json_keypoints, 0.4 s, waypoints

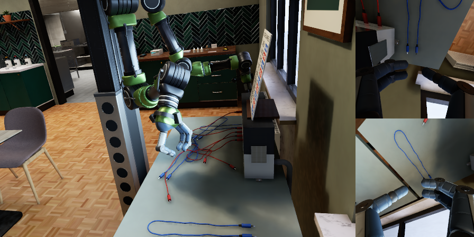R 321 -537 293, 15 -6 -99, 47 88 2, 24, tips 0 -21 129, 12 20 130, -12 20 131. L 560 351 185, 13 -6 -99, -9 99 -7, 25, tips 0 22 129, 12 -20 131, -12 -20 131. Base. Camera 510 -1214 679, -24 90 -36, 97 21 -11
{"right": {"points": [302.6, -530.6, 411.1, 310.2, -556.9, 292.2, 330.9, -517.8, 293.0], "thumb": [0.0, -21.1, 129.3], "index": [11.5, 20.2, 130.4], "middle": [-11.5, 20.2, 130.5]}, "left": {"points": [544.6, 358.4, 303.4, 558.0, 373.5, 183.0, 562.1, 328.9, 186.2], "thumb": [0.0, 21.7, 129.3], "index": [11.5, -20.5, 130.7], "middle": [-11.5, -20.2, 130.6]}, "base": [0.0, 0.0, 0.000]}

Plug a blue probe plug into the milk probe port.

{"right": {"points": [302.3, -530.3, 329.7, 309.8, -556.8, 210.8, 330.6, -517.3, 211.7], "thumb": [0.0, -21.4, 130.0], "index": [11.5, 20.5, 130.5], "middle": [-11.5, 20.5, 130.6]}, "left": {"points": [544.2, 358.1, 215.1, 557.5, 373.4, 94.7, 561.6, 328.5, 98.0], "thumb": [0.0, 22.2, 130.0], "index": [11.5, -20.9, 131.0], "middle": [-11.5, -20.4, 130.7]}, "base": [-0.1, 0.0, 0.000]}
